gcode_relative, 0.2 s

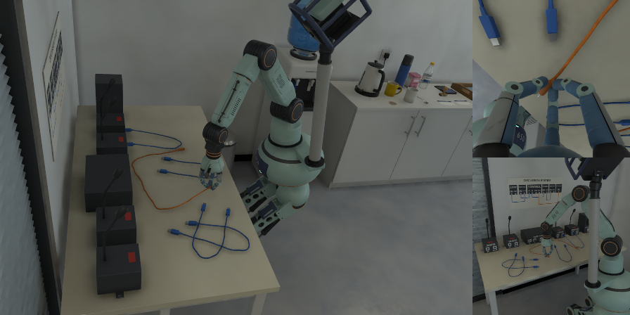R 365 233 806, -4 -1 -100, 51 -86 -1, 6, tips 0 -15 147, 7 6 144, -6 7 144. Base. Camera 824 1492 1821, -34 -77 -54, -94 31 14

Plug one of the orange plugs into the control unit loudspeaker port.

G91 G1 X20.3 Y-12.8 Z3.7 A0.1 B0.0 C12.9 S0.0
M100 (thumb) 0.0 1.9 -1.6
M100 (index) -2.7 -1.6 -2.4
M100 (middle) 2.7 -0.8 -1.7
